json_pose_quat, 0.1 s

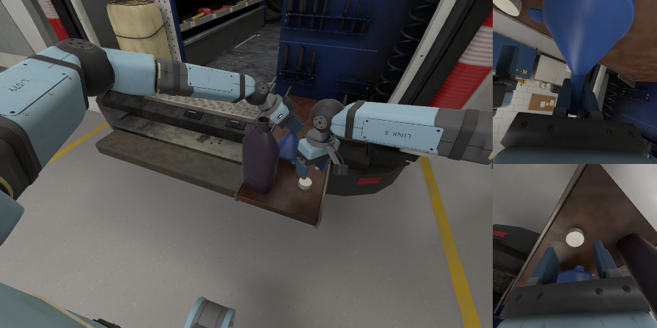R 612 20 83, 0 0 -100, -73 68 0, 58. L 742 101 130, 25 -72 -64, 91 40 -9, 17. Camera 143 31 517, 67 27 -69, 38 -93 0
{"right": {"position": [0.612, 0.020, 0.083], "rotation": [0.000, 0.399, -0.917, 0.000], "gripper": 0.058}, "left": {"position": [0.742, 0.101, 0.130], "rotation": [0.330, 0.477, 0.770, -0.266], "gripper": 0.017}}

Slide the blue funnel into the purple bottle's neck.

{"right": {"position": [0.598, 0.013, 0.132], "rotation": [0.002, 0.399, -0.917, 0.000]}, "left": {"position": [0.746, 0.113, 0.170], "rotation": [0.258, 0.425, 0.787, -0.366], "gripper": 0.000}}
